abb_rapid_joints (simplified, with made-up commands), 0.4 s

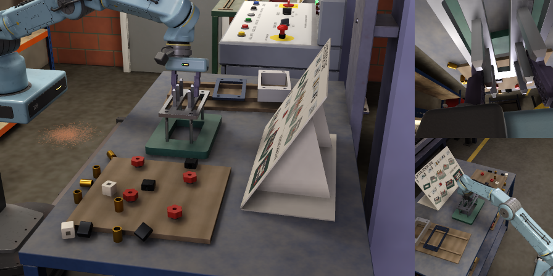R joints 23 61 10 37 -52 93 -131, 718 -291 130, 0 -26 -97, 100 -1 0, 46. Torso joints 503. Base. Camera 1024 -1567 615, -16 89 -43, 98 18 0
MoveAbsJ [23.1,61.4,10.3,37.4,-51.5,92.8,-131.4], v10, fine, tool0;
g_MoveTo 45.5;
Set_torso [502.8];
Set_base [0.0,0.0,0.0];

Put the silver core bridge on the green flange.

MoveAbsJ [23.6,61.3,11.0,41.0,-50.5,88.1,-128.1], v50, fine, tool0;
g_MoveTo 35.9;
